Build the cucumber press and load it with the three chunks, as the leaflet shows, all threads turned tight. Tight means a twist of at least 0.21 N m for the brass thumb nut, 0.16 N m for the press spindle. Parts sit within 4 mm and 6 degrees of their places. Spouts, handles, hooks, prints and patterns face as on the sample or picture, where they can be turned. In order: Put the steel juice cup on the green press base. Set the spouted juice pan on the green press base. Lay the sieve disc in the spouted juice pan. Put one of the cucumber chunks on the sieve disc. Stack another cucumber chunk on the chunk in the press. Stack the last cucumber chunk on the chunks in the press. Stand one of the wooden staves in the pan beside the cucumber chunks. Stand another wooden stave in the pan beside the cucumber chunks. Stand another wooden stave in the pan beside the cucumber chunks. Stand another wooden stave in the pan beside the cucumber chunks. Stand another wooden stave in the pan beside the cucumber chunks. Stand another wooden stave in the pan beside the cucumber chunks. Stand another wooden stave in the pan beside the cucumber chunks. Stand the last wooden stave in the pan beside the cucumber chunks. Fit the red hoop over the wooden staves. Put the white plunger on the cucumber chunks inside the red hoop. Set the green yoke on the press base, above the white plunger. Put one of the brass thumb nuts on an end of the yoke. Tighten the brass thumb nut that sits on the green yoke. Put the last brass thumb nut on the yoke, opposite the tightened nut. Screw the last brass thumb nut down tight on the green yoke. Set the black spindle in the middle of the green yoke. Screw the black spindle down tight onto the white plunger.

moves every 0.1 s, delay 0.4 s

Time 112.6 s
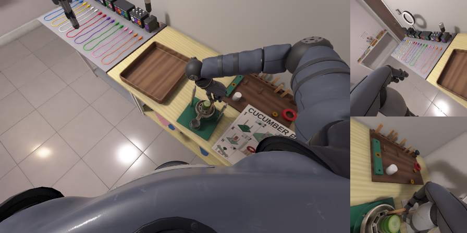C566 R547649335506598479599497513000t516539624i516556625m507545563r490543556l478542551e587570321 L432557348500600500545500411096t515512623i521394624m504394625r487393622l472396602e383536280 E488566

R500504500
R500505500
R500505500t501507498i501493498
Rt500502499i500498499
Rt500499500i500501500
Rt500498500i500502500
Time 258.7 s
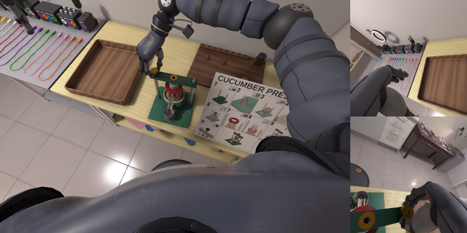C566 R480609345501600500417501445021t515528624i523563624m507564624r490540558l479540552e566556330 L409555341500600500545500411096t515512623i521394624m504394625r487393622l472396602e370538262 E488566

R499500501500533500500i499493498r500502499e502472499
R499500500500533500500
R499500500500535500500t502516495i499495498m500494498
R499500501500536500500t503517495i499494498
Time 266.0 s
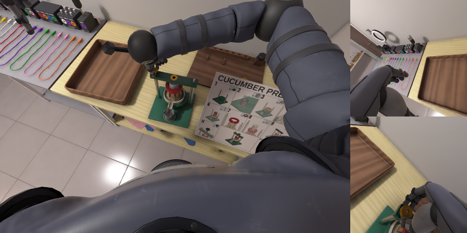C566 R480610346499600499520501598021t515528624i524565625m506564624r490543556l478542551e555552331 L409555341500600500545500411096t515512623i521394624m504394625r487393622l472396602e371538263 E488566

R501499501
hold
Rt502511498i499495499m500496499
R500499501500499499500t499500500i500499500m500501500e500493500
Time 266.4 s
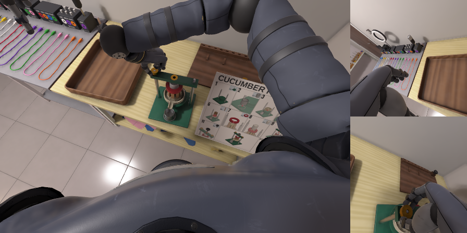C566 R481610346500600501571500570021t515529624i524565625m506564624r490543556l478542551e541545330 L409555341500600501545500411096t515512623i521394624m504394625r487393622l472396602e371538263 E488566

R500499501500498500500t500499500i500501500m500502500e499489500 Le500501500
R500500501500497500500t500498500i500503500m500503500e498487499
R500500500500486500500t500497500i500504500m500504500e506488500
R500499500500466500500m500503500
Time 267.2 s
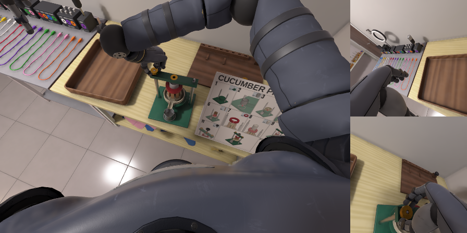C566 R480609346500600500565500576028t515525624i524568625m506568625r490543556l478542551e541539330 L409555341500600500545500411096t515512623i521394624m504394625r487393622l472396602e371539263 E488566

R499500499500446500500l501499505e547495495
R500500499500445500500m500501501r500498504l501499504
R501499499499450501500e531490492
R501500500499460501500i500501500l500499502
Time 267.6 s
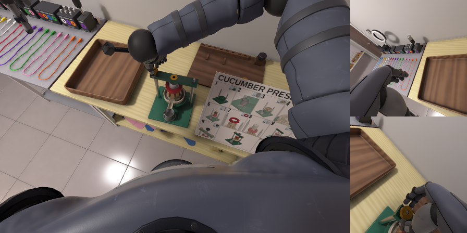C566 R480609346501600500486500599032t515523625i524570625m506570625r490541560l478540554e562536330 L409554341500600500545500411096t515512623i521394624m504394625r487393622l472396602e371538263 E488566

R500499501500466501500r500500502l500500502
R499500501500469500500
R499500501500470500500
R500500501500471500500e504519502
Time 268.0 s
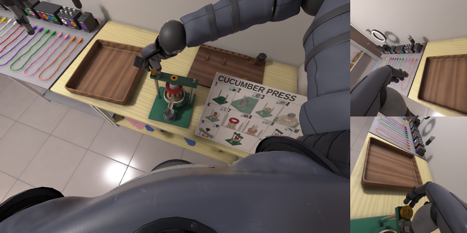C566 R480609345501600500423501563032t515523625i524570625m506571626r490540564l479539558e575532328 L409555341500600500545500411096t515512623i521394624m504394625r487393622l472396602e371539263 E488566

R501500500500471501500r500500501e509536502
R501500499500469501500e505547503
R501500500500463500500e493550503
R500500500500458500500
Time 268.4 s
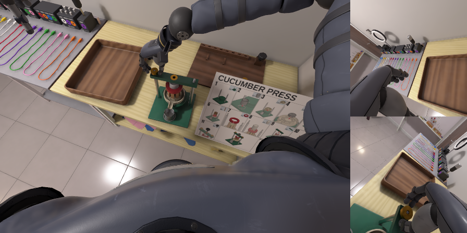C566 R480609345501600501403501523033t515523625i524571625m506571626r490540565l478539560e577534327 L409555341500600500545500411096t515512623i521394624m504394625r487393622l472396602e371539263 E488566

R500501499500453500500
R499500499500449500500t500503500i500498501m500497500
R500500499500446499500t500506500i500490501m500489500
R501500500500446500500i500490500m500494500e446498504
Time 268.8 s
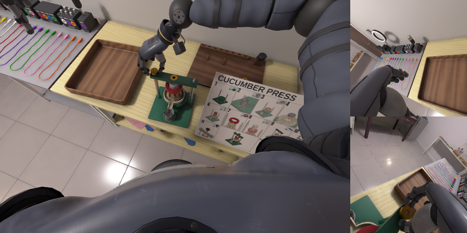C566 R480609345500600500403500474033t515523625i524571625m506571626r490540566l478539560e575552329 L409555341500600500545501411096t515512623i521394624m504394625r487393622l472396602e370539263 E488566

R500500500500463500500t500500499m500494499
Rt500507498m500497498r500501499l500500499
Rt499517496i498495498m500494498r500500497l500500497
R501500500502502499500t500525493i498491497m500493497l501500497
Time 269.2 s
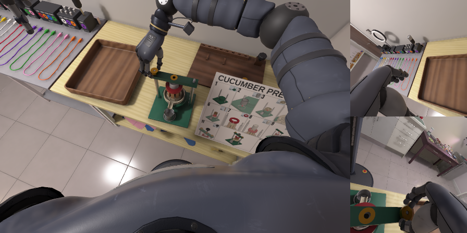C566 R480609345500600500446500416025t515525625i524565626m506565626r490540566l478539560e556556331 L409555341500600500545500411096t515512623i521394624m504394625r487393622l472396602e371539263 E488566

Rm500492497r500500497
R500499500501503499500t500524493i499490497m500490496r500500497l501501498
R499499500500519500500t499518495i499492498m500492497r500500497l501501498
R499500500501540500500t499517496i499493498m500493498r500500497l500500498
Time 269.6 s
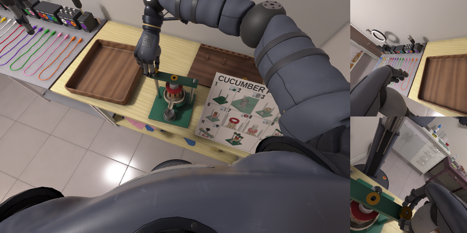C566 R480610345500600499466499406022t517525624i524562626m506563625r490540565l478539559e552556331 L409555341500600500545500411096t515512623i521394624m504394625r487393622l472396602e371539263 E488566

R500500500501552500500t499519494i498492497m499492497r500500497l500500498e550497496
R500500500500554501500l500500498
R499500501500550501500t502518495i498493498r500501498l500501498e541486493
R498500501500545501500t503517495i499494498r500501498l500501498e527467496
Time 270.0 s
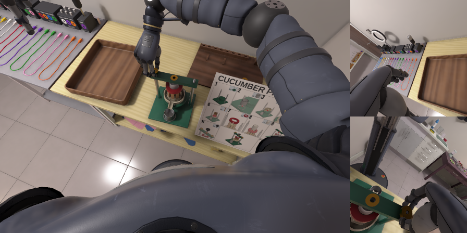C566 R481610345501600500448500414021t516527625i524562626m507563625r490540561l479540555e561556331 L409555341500600500545500411096t515512623i521394624m504394625r487393622l472396602e371539263 E488566

R499500501500541500500t503518495i499493498e513449497
R499500501500535500500t502517495i499494498m500492497r500501499l500501499e503450497
R500500501500530500500l500501499
R500500501500528500500r499501499e491466497
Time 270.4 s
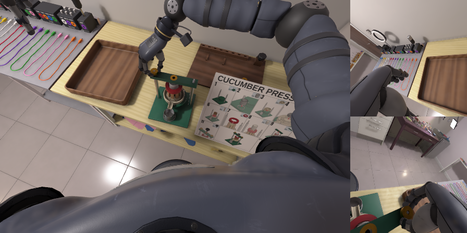C566 R480610345501600500404501472021t514527624i524562625m506564625r490540558l479541553e576549328 L409555341500600500545500411096t515512623i521394624m504394625r487393622l472396602e370539263 E488566

R500500501500528500500r499501499
R500500500500529500500
R500500500500531500500
R500500501500532500500
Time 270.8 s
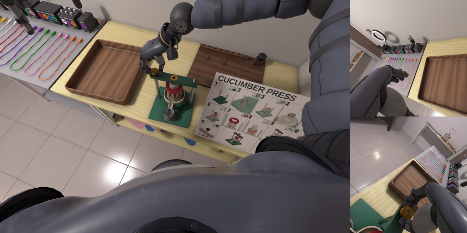C566 R480610345501600500402501521021t515527624i524562625m506564625r490541557l478542551e576531327 L409555341500600500545500411096t515512623i521394624m504394625r487393622l472396602e371539263 E488566

R500500501500538500500t502518495i498492497m500490496r500501500e485507505
R500500501500547500500t502516496i498493498m500491497
R500500501500553500500e464506507
R501500501500555500500e455504505
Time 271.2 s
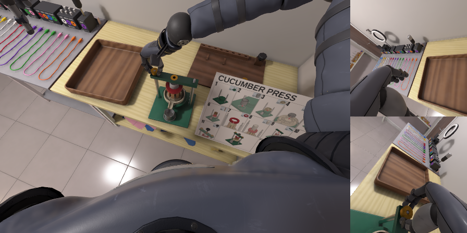C566 R480610345501600500416501555021t515528624i524562625m506564625r490542556l478542551e574528327 L409555341500600500545500411096t515512623i521394624m504394625r487393622l472396602e371539263 E488566

R501500501501555500500t502519494i499491497m499490496
R501500500501555500500t502520494
R502500500500555500500t502517495i499493498m499491497e458513499
R502500500499554500500t502519494m499490496
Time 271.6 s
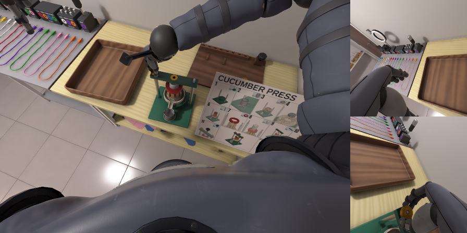C566 R480610346500600500475500597021t515527625i524562625m507564625r490543556l478542551e559532330 L409555341500600500545500411096t515512623i521394624m504394625r487393622l472396602e371539263 E488566

R501499499500538499500t502517495m500492497
R501500499500517499500
Rt501516496
hold
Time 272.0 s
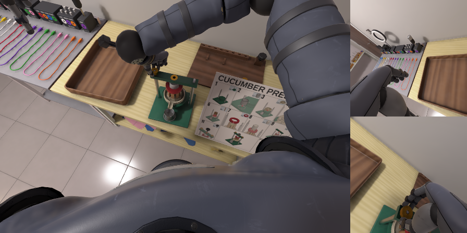C566 R480610346499600500544500590021t515527624i524562625m506564625r490543556l478542551e545536330 L409555341500600500545500411096t515512623i521394624m504394625r487393622l472396602e371539263 E488566

Rt501514496i499494498
R501500500500499500500t500507499i499497500m500496499
R501500500500498500500t500500499i500501500m500501500
R501500499500497500500t500499500i500502500m500502500
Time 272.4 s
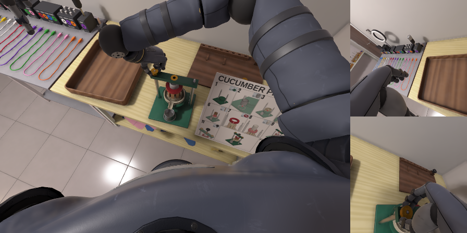C566 R480610346500600500572500569021t515527624i524562626m507564626r490543556l478542551e539539329 L409555341500600500545500411096t515512623i521394624m504394625r487393622l472396602e371539263 E488566

R501500499500497500500t500498500i500503500m500503500
R500500500500483500500t500497500i500504500m500504500e510491501
R500500501500463500500t500495500i500507500m500505500r500498502l500499501
R500499500500451500500t500497500i500505500r500498506l501498505
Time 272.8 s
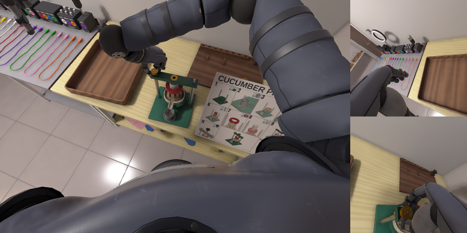C566 R480610346500600500570500571024t516526624i524564626m507566626r490543556l478542551e539539330 L409555341500600500545500411096t515512623i521394624m504394625r487393622l472396602e371539263 E488566

R501499499500448500500t499500500r500500505l500499503e541486501
R500499500500447501500r500500503l501498505
R499500500499447501500t500501500r500500502l501499504e546492497
R500500499499448500500r500500502
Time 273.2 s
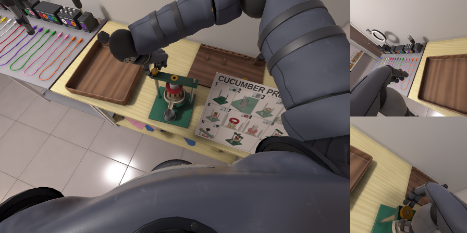C566 R480610346501600500541499591033t516522625i524570626m507570626r490541557l478541552e544537330 L409555341500600500545500411096t515512623i521394624m504394625r487393622l472396602e371539263 E488566

R500499499500448500500r500500502l500500502e539493493
R500499500500453501500r500500502
R500499500500461501500r500500502l500500501e513486494
R500500500499467501500
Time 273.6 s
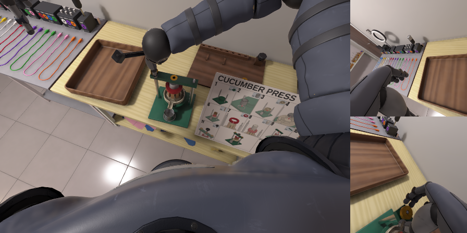C566 R480610346501600500466500594034t515522625i524571626m507571626r490541562l479539558e561532330 L409555341500600500545500411096t515512623i521394624m504394625r487393622l472396602e371539263 E488566

R499499501499470500500r500499501
R499499501500473500500r500499501
R499499501501474501500e508517502
R501501500500475501500e515537504
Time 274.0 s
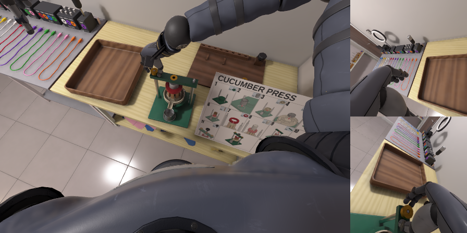C566 R480610345501600500413501550034t515522625i524571626m507571626r490541565l478539559e573526327 L409555341500600500545500411096t515512623i521394624m504394625r487393622l472396602e371539263 E488566

R502501500500472500500e514550504
R501500500500466500500e506557504
R500500499500460500500e493554503
R500500500500455500500
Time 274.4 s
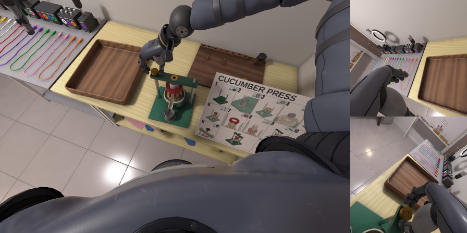C566 R480610345500600500401500514034t515522625i524571626m507571626r490540566l479539559e576532327 L409555341500600500545500411096t515512623i521394624m504394625r487393622l472396602e371539263 E488566

R500500500500450500500t500502500i499496500m500497500
R500500499500447500500t500511500i499493500m500494500
R500500499500447500500i500493500m500494500e449503505
R500500499501463500500t500500499i500493500m500494500
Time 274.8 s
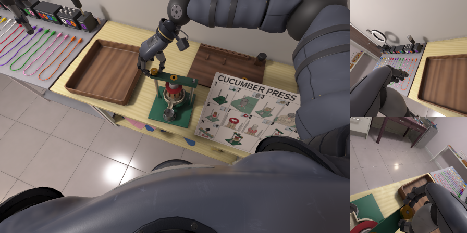C566 R480610345500600500405500468034t515522625i524571626m507571626r490540566l479539559e576549328 L409555341500600500545500411096t515512623i521394624m504394625r487393622l472396602e371539263 E488566

R499499499501484500500t499503499i500497499m500498499
R500500499501497499500t499513496i499495498m499496498r500500499l500500499
R500500500501501499500t500523494i499493497m499494497r500500497l501500497
Rt500526492i499491497m499491497
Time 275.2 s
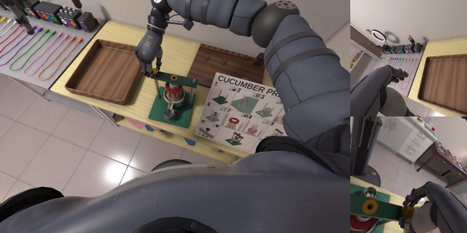C566 R480610345499600499454499411024t517526625i524564626m507565626r490540566l479539559e556555331 L409555341500600500545500411096t515512623i521394624m504394625r487393622l472396602e371539262 E488566

R499499500500502500500m500491496r500500497l501501497
R498499499500517500500i498490497r500500497
R498500499501537500500l500500498e536498498
R499499500501549500500r500500497l500500498
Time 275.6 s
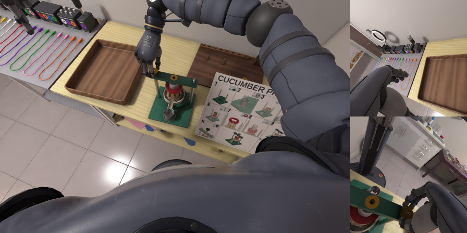C566 R480610345500600500456500410020t517528625i524562625m506564625r490540563l479539557e555555331 L409555341500600500545500411096t515512623i521394624m504394625r487393622l472396602e370539263 E488566

R499499500501553500500l500500498
R498499501500550501500t501519494i499492497m500492497r500501497l500501498e538483493
R498499501500544501500t501517495i499493498m500493498l500501498e524467496
R498499501500539500500t501517495r500501498l500501498e509449497
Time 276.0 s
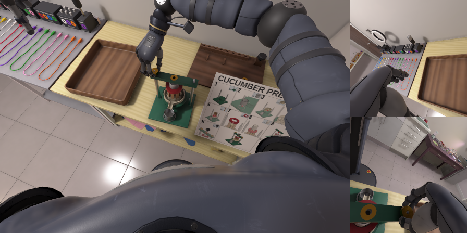C566 R480610345501600500422501437020t516528625i524562625m506564625r490540560l479540554e567555330 L409555341500600500545500411096t515512623i521394624m504394625r487393622l472396602e370539263 E488566

R498500501500534500500t502519494m499492497r500501499e498445497
R499500501500530501500t502518495l500501499
R499499501500527500500t502520494i498492498m499491497r499501499e489462496
R500500501500527500500t502522493i498491497m499490496r499501499
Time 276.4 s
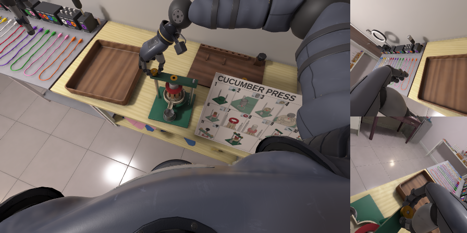C566 R480610345501600500400501498021t515528625i524562625m507565625r490541557l478541552e577542328 L409555341500600500545500411096t515512623i521394624m504394625r487393622l472396602e370539263 E488566

R500500501500530500500t502520494i498492497m500491497r500501499
R500500502500533500500t502516495i499493497m500493497r500501499
R500500502500535500500i499493498
R500500502500541500500e481509506
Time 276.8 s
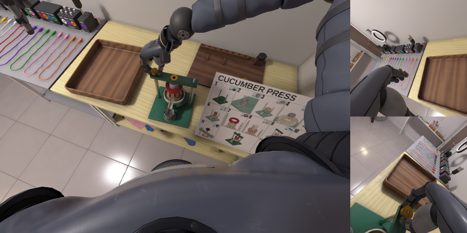C566 R480610345501600500406500534020t515528625i524562626m506565625r490542556l478542551e575528327 L409555341500600500545500411096t515512623i521394624m504394625r487393622l472396602e371539263 E488566

R500500502501549500500i498493498
R501499502501553500500e460505506
R501499502500553500500t502518495i498492497
R502500502500553500500t502516496i498492498e455507502
